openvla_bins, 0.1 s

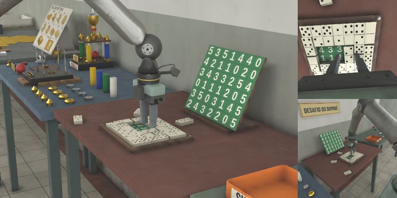R -1 67 1297, 0 96 28, 51 24 -83, 40. Base. Camera 475, 0 -96 -28

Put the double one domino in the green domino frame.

126 122 144 128 113 123 93 128 128 128
